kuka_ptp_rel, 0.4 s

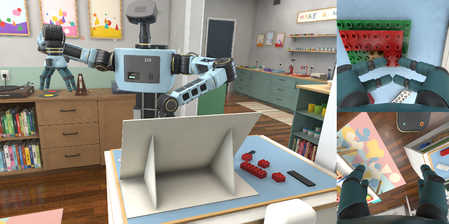R joints 126 64 -108 110 -71 98 135, 425 -281 273, 0 0 -100, 0 100 0, 112, tips 19 -66 131, 19 66 131, -19 66 131, -19 -66 131. L joints 93 47 -115 102 -93 68 70, 462 204 25, 0 1 -100, 97 25 0, 20, tips 19 17 109, 19 -19 109, -19 -9 105, -19 8 105. Torso joints 708. Base. Camera 1323 350 460, -95 -16 -27, -17 98 3

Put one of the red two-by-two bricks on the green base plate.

R: PTP_REL {A1 -0.20, A2 -0.39, A3 -0.06, A4 -0.58, A5 0.01, A6 -0.08, A7 -0.24}
L: PTP_REL {A1 -1.01, A2 -0.74, A3 -0.13, A4 -1.22, A5 -0.28, A6 -0.74, A7 -0.27}
L: GRIP(4.9)
